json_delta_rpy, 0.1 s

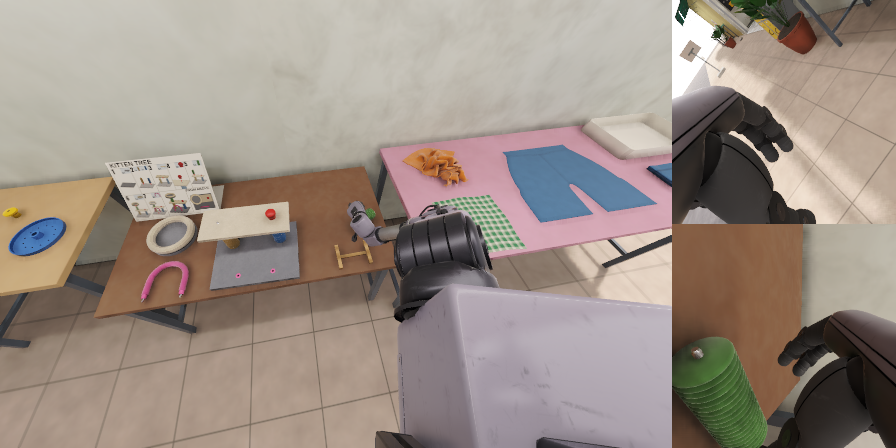R 114 -723 773, -47 -53 -71, 75 -66 0, 80, tips 15 -1 124, 25 94 125, 5 94 125, -11 40 66, -27 38 59. L 469 390 918, 15 19 -97, -99 4 -15, 54, tips 16 -12 124, 24 -81 126, 5 -81 125, -11 -40 66, -27 -37 59. Base. Head -84 56. Camera 168 -71 1641, 6 -56 -83, -99 -11 0

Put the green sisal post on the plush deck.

{"right": {"position": {"x": -0.1, "y": -0.4, "z": -5.0}, "grip": 0.84}}
